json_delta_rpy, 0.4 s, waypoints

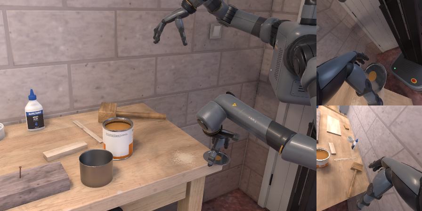R 534 -57 370, 0 0 -100, 100 0 0, 96, tips 17 -13 122, 29 106 123, 6 107 125, -18 107 121. L 295 163 17, 4 -8 -100, 27 96 -6, 96, tips 17 20 118, 30 -114 119, 6 -114 121, -19 -114 117. Camera 309 1091 551, 21 -91 -37, -97 -24 5

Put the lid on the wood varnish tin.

{"right": {"position": {"x": 0.3, "y": 0.5, "z": 0.6}}, "left": {"position": {"x": 0.0, "y": 0.1, "z": -16.0}, "rotation": {"roll": -0.2, "pitch": 0.1, "yaw": 0.0}, "thumb": {"thumb_x": 0.0, "thumb_y": 1.5, "thumb_z": 0.3}, "index": {"index_x": 0.4, "index_y": 0.0, "index_z": 0.0}, "middle": {"middle_x": 0.0, "middle_y": 0.1, "middle_z": -0.8}, "ring": {"ring_x": -0.2, "ring_y": -0.2, "ring_z": -0.1}}}
